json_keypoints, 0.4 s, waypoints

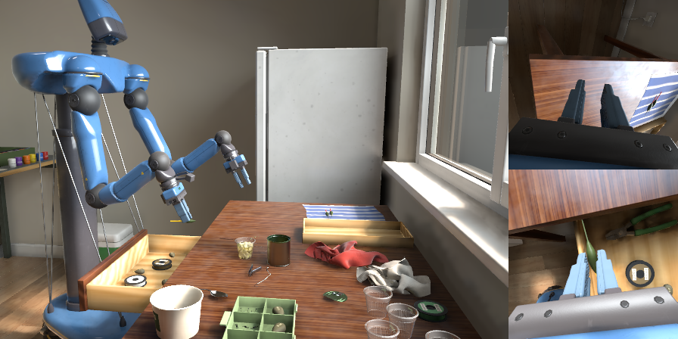R 481 -269 787, 40 7 -92, 4 -100 -5, 15. L 617 142 834, 46 -6 -89, 89 4 46, 26. Base. Camera 973 -1664 1215, -17 97 -17, 99 17 0
{"right": {"points": [433.9, -277.4, 896.9, 480.7, -251.8, 788.0, 482.2, -287.0, 786.1]}, "left": {"points": [561.6, 149.6, 940.3, 637.0, 142.8, 844.4, 596.0, 140.9, 823.3]}, "base": [0.0, 0.0, 0.000]}

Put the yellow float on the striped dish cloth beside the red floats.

{"right": {"points": [472.9, -259.4, 934.9, 511.6, -225.5, 825.2, 526.9, -256.0, 826.5]}, "left": {"points": [561.7, 149.7, 940.2, 637.1, 142.9, 844.2, 596.1, 141.0, 823.2]}, "base": [-0.1, 0.0, 0.000]}
